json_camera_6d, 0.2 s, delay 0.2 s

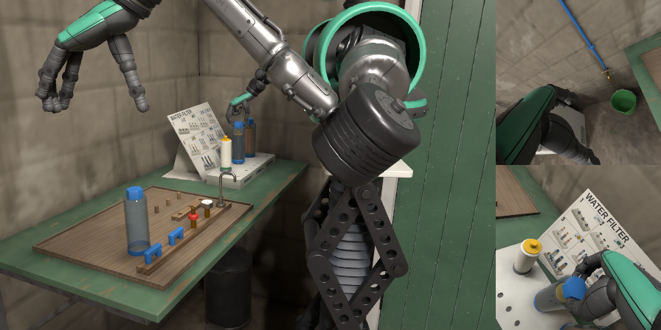R -40 -181 1642, -1 96 30, -100 -1 -2, 33, tips 15 23 124, 24 71 125, 6 72 125, -10 40 65, -21 39 58. L -205 -87 535, -1 95 30, 100 3 -7, 96, tips 15 12 123, 21 -106 124, 4 -106 125, -13 -107 122, -28 -104 102. Base. Camera 542, 1 -95 -30
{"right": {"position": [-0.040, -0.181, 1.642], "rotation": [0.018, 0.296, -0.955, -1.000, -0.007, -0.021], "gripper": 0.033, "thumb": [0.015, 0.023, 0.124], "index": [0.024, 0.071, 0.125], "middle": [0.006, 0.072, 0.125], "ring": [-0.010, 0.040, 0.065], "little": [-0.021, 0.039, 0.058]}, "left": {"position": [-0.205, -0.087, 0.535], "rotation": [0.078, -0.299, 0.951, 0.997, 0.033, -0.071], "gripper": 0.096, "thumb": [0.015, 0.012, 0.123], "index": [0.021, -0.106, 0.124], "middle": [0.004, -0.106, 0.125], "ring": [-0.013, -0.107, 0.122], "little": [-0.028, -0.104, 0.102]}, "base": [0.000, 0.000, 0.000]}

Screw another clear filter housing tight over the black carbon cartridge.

{"right": {"position": [-0.040, -0.181, 1.641], "rotation": [-0.713, 0.196, -0.674, -0.701, -0.221, 0.678], "gripper": 0.017, "thumb": [0.017, 0.044, 0.118], "index": [0.023, 0.059, 0.122], "middle": [0.006, 0.059, 0.121], "ring": [-0.010, 0.040, 0.061], "little": [-0.020, 0.040, 0.055]}, "left": {"position": [-0.205, -0.087, 0.534], "rotation": [0.078, -0.299, 0.951, 0.997, 0.034, -0.071], "gripper": 0.096, "thumb": [0.015, 0.012, 0.123], "index": [0.021, -0.106, 0.124], "middle": [0.004, -0.106, 0.125], "ring": [-0.013, -0.107, 0.122], "little": [-0.028, -0.104, 0.102]}, "base": [0.000, 0.000, 0.000]}
